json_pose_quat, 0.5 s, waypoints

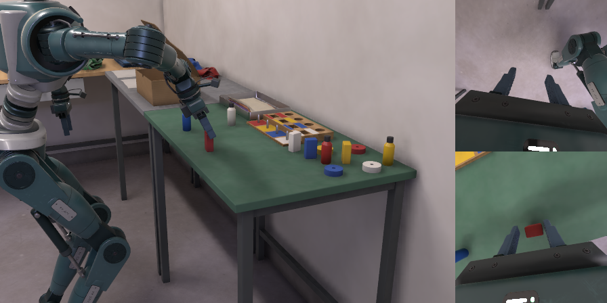R 451 -289 840, 41 -8 -91, -21 -98 0, 50. L 128 396 702, 8 -3 -100, -31 -95 0, 60. Base. Camera -138 -1636 1305, 41 85 -34, 90 -44 -1
{"right": {"position": [0.451, -0.289, 0.840], "rotation": [0.021, 0.971, -0.101, 0.216], "gripper": 0.050}, "left": {"position": [0.128, 0.396, 0.702], "rotation": [0.009, 0.987, -0.155, 0.043], "gripper": 0.060}, "base": [0.000, 0.000, 0.000]}

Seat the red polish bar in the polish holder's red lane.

{"right": {"position": [0.450, -0.289, 0.825], "gripper": 0.045}}
